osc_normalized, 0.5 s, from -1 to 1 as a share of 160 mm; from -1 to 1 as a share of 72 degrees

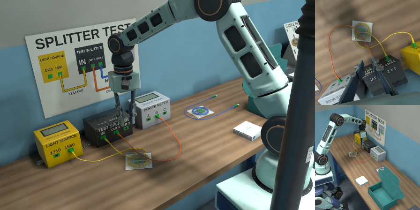R 523 232 110, 1 3 -100, 7 100 3, 28. Base. Camera -343 555 617, 79 -41 -45, -48 -88 -4

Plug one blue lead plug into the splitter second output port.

[0.059, -0.815, 0.042, 0.019, -0.004, -0.257, 0.59, 0.000, 0.000, 0.000]
